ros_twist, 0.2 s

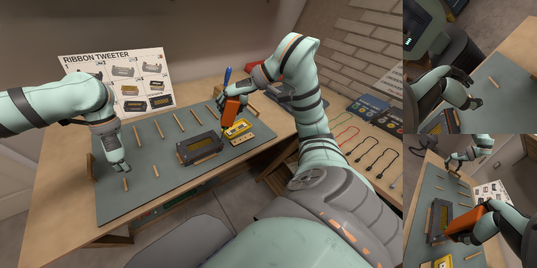R 361 -307 238, 4 0 -100, 67 74 2, 36, tips 9 13 104, 17 61 105, 3 62 106. L 412 37 138, 24 0 -97, 97 0 24, 37, tips 13 -15 104, 18 -64 105, 3 -65 106. Base. Camera 133 -44 516, 52 -37 -77, -51 -86 7

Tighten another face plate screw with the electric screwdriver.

right_twist: {linear: {x: -0.005, y: 0.002, z: -0.017}, angular: {x: 0.00, y: 0.00, z: 0.00}}
right_gripper: {position: 0.021}
right_thumb: {thumb_x: 0.000, thumb_y: 0.000, thumb_z: 0.000}
right_index: {index_x: 0.000, index_y: 0.000, index_z: 0.000}
right_middle: {middle_x: 0.000, middle_y: 0.000, middle_z: 0.000}
left_twist: {linear: {x: 0.000, y: 0.000, z: 0.000}, angular: {x: 0.00, y: 0.00, z: 0.00}}
left_gripper: {position: 0.037}
left_thumb: {thumb_x: 0.000, thumb_y: 0.000, thumb_z: 0.000}
left_index: {index_x: 0.000, index_y: 0.000, index_z: 0.000}
left_middle: {middle_x: 0.000, middle_y: 0.000, middle_z: 0.000}
cmd_vel: {linear: {x: 0.000, y: 0.000}, angular: {z: 0.00}}
